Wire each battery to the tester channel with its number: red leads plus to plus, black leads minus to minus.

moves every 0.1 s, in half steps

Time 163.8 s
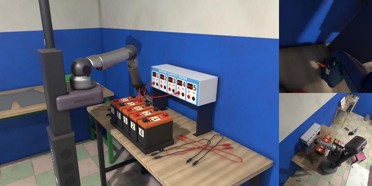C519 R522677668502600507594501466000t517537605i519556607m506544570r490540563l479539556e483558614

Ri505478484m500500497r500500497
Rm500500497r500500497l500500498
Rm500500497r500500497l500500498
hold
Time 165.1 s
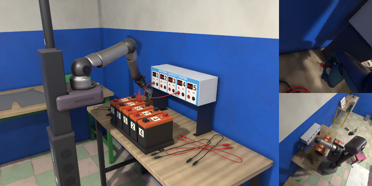C519 R519658669502600500594498466000t518537605i519556608m506545563r490542556l478542551e481545613

R441342510472482490500
R442342504471474488500
R444344494471464486500
R447348482469458485500
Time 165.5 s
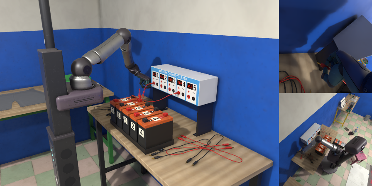C519 R511637670508599488597489476000t518537605i519556608m506545563r490542556l478542551e473529612

R452352471468454482500
R456358460469450480500
R464366446470448479500
R472374434471446477500
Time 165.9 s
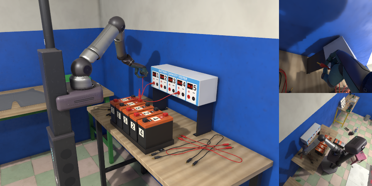C519 R504612664525594475597477507000t518537605i519556608m506545563r490542556l478542551e464512604

R482384421471444477500
R488394410473444478500
R497404399473444478500
R504414389473444478500t503521486i505477481r500501499
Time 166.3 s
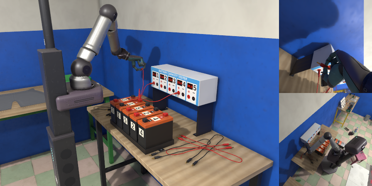C519 R503594651544585472586468539000t518537605i519556608m506545563r490542556l478542551e454496588

R509424380473446478500
R516436374474446478500
R519448373474450478500
R522460377475456481500
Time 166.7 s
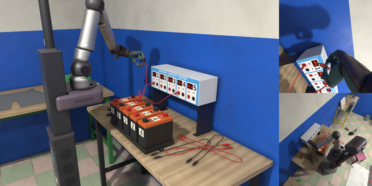C519 R506584636560576476569466564000t518537605i519556608m506545563r490543556l478542551e439486569

R520472387478462484500
R519480397482466486500
R517486407484470487500
R518490416486474487500
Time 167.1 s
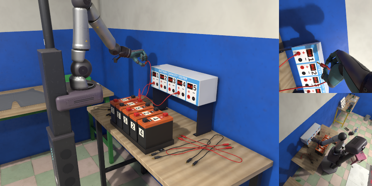C519 R510578617573567483548468582000t518537605i519556608m506545563r490543556l478542551e425482559

R517494425486478487500
R517496429488480488500
R517500429488480488500
R519500430489480489500
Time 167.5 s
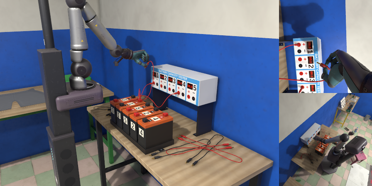C519 R514577606579560487537471588000t518537605i519556608m506545563r490543556l478542551e420482556

R519502425488480488500
R519504423488478488500
R522508416487478486500
R526512409487476484500
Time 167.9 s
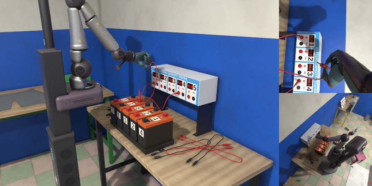C519 R517577595584554492525475594000t518537605i519556608m506545563r490543556l478542551e420482556

R528520397486474481500
R531526385483472478500
R534534373482470475500
R537544366483470473500
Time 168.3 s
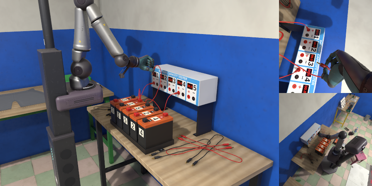C519 R523580579590544500509481598000t518537605i519556608m506545563r490543556l478542551e433483554

R538554360484470471500t503521487
R537564357485470470500e653570406
R536576359485472468500
R532588362488474467500
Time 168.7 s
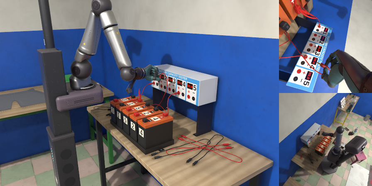C519 R529587560594531511493488599000t518537605i519556608m506545563r490543556l478542551e457492542

R529598375492480466500
R522604396495488470500
R514600421496496472500
R508586451498502480500
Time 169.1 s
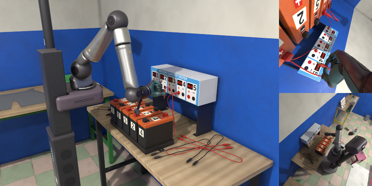C519 R535603540597514520481495598000t518537605i519556608m506545563r490543556l478542551e476511525

R503564473500504485500
R501540487
R498520495
hold
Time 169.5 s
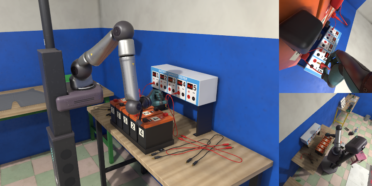C519 R536612537598507519482496598000t518537605i519556608m506545563r490543556l478542551e481521519

R497502501
R497500501
hold
hold
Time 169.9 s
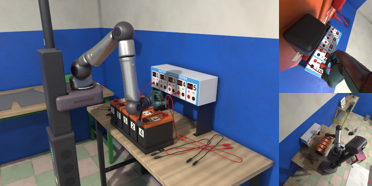C519 R536612537598507518482496598000t518537605i519556608m506545563r490543556l478542551e481521519

hold
hold
R497500503t504521488i506477480
R496500505
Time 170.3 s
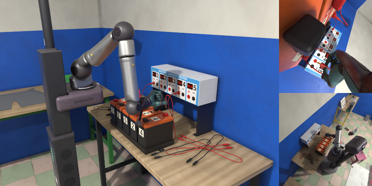C519 R536612537598507518482496598000t518537605i519556608m506545563r490543556l478542551e481521519

hold
R497498503500498500500
R497498501
hold
